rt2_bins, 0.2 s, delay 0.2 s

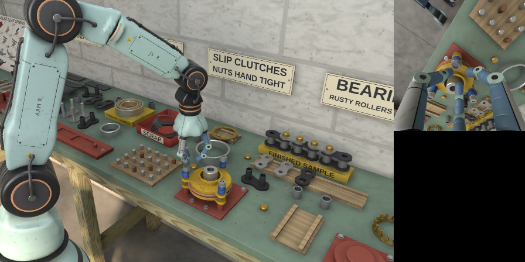R 350 -169 133, 1 0 -100, 99 12 1, 27, tips 0 -21 146, 19 11 146, -19 10 146. Base. Camera -337 -685 707, 71 51 -49, 59 -81 0

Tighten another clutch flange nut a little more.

0 127 128 119 128 127 135 207 128 128 128 128 128 128 128 128 128 128 128 128
